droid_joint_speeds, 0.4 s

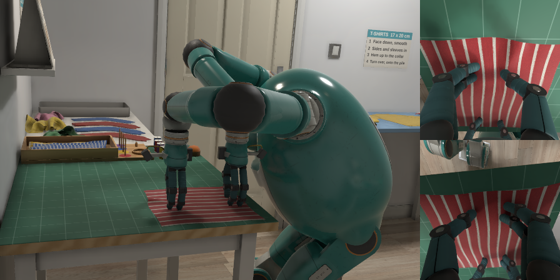R joints 148 2 -90 98 109 -65 15, 221 206 18, 2 1 -100, -29 96 1, 44, tips 0 -33 146, 12 31 147, -12 24 147. L joints 100 93 -69 139 -87 81 -3, 372 256 17, 2 1 -100, 29 -96 -1, 38, tips 0 27 146, 12 -26 146, -12 -31 147. Torso joints 350. Base. Camera 294 1308 412, -1 -98 -22, -100 -1 6

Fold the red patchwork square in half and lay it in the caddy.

[0.00, 0.00, 0.00, 0.00, 0.00, 0.00, 0.00, 0.69, 0.000, 0.000, 0.000, 0.000, 0.009, 0.001, 0.000, -0.014, 0.000, 0.00, 0.00, 0.00, 0.00, 0.00, 0.00, 0.00, 0.86, 0.000, -0.011, 0.000, 0.000, 0.015, 0.000, 0.000, -0.008, 0.000, 0.000, 0.000, 0.000, 0.000]
